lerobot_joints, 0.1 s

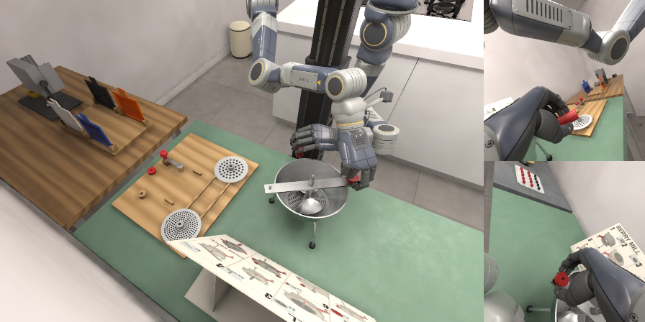R joints -40 69 -38 49 26 -73 18, 444 325 172, 0 0 -100, 62 79 0, 30, tips 16 25 124, 24 69 126, 6 71 126, -10 41 57, -22 40 52. L joints 78 -2 -45 108 84 -96 -59, 388 136 144, 22 -71 -66, -52 49 -70, 18, tips 15 -31 124, 21 -63 125, 4 -63 125, -12 -62 122, -27 -61 109. Torso joints 652. Base. Camera 916 357 710, -49 -43 -76, -60 80 -5
{"right_j1.pos": -40.3, "right_j2.pos": 68.9, "right_j3.pos": -38.4, "right_j4.pos": 48.9, "right_j5.pos": 26.2, "right_j6.pos": -72.8, "right_j7.pos": 17.8, "right_grip.pos": 31, "right_thumb_x.pos": 16.3, "right_thumb_y.pos": 25.1, "right_thumb_z.pos": 124.4, "right_index_x.pos": 24.2, "right_index_y.pos": 68.7, "right_index_z.pos": 125.9, "right_middle_x.pos": 6.1, "right_middle_y.pos": 70.6, "right_middle_z.pos": 125.9, "right_ring_x.pos": -9.6, "right_ring_y.pos": 40.5, "right_ring_z.pos": 56.8, "right_little_x.pos": -21.9, "right_little_y.pos": 40.2, "right_little_z.pos": 51.9, "left_j1.pos": 78.3, "left_j2.pos": -2.4, "left_j3.pos": -44.6, "left_j4.pos": 108.3, "left_j5.pos": 83.7, "left_j6.pos": -96.3, "left_j7.pos": -59.0, "left_grip.pos": 18, "left_thumb_x.pos": 15.4, "left_thumb_y.pos": -30.8, "left_thumb_z.pos": 124.2, "left_index_x.pos": 21.1, "left_index_y.pos": -63.2, "left_index_z.pos": 125.3, "left_middle_x.pos": 3.9, "left_middle_y.pos": -63.5, "left_middle_z.pos": 124.7, "left_ring_x.pos": -12.2, "left_ring_y.pos": -62.4, "left_ring_z.pos": 122.0, "left_little_x.pos": -27.4, "left_little_y.pos": -61.0, "left_little_z.pos": 108.8, "t1.pos": 652.3, "forward.pos": 0.0, "left.pos": 0.0, "turn_left.pos": 0.0}

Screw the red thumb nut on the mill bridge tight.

{"right_j1.pos": -39.2, "right_j2.pos": 69.3, "right_j3.pos": -37.0, "right_j4.pos": 47.2, "right_j5.pos": 32.4, "right_j6.pos": -71.0, "right_j7.pos": 5.9, "right_grip.pos": 32, "right_thumb_x.pos": 16.1, "right_thumb_y.pos": 24.9, "right_thumb_z.pos": 124.4, "right_index_x.pos": 24.2, "right_index_y.pos": 69.8, "right_index_z.pos": 125.9, "right_middle_x.pos": 6.1, "right_middle_y.pos": 70.7, "right_middle_z.pos": 125.9, "right_ring_x.pos": -9.5, "right_ring_y.pos": 40.5, "right_ring_z.pos": 60.8, "right_little_x.pos": -20.9, "right_little_y.pos": 40.2, "right_little_z.pos": 53.8, "left_j1.pos": 78.4, "left_j2.pos": -2.6, "left_j3.pos": -44.5, "left_j4.pos": 108.3, "left_j5.pos": 83.6, "left_j6.pos": -96.3, "left_j7.pos": -59.1, "left_grip.pos": 3, "left_thumb_x.pos": 14.7, "left_thumb_y.pos": -41.7, "left_thumb_z.pos": 121.3, "left_index_x.pos": 20.4, "left_index_y.pos": -56.3, "left_index_z.pos": 123.4, "left_middle_x.pos": 4.0, "left_middle_y.pos": -61.2, "left_middle_z.pos": 123.9, "left_ring_x.pos": -12.6, "left_ring_y.pos": -59.0, "left_ring_z.pos": 120.9, "left_little_x.pos": -27.6, "left_little_y.pos": -59.2, "left_little_z.pos": 108.6, "t1.pos": 652.3, "forward.pos": 0.0, "left.pos": 0.1, "turn_left.pos": 0.0}
